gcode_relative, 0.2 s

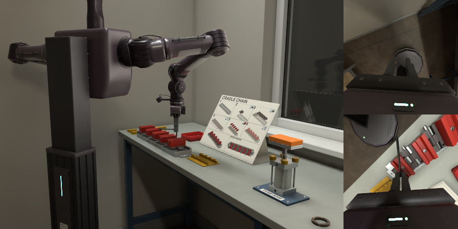R 372 -203 125, 0 1 -100, 92 39 1, 4. L 285 369 141, 0 0 -100, 57 -82 0, 26. Base. Camera -977 -970 471, 85 50 -17, 51 -86 0

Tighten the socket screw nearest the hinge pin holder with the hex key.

T1 G91 G1 X2.3 Y-3.8 Z-6.9 A-0.6 B-0.1 C4.7 S0.4
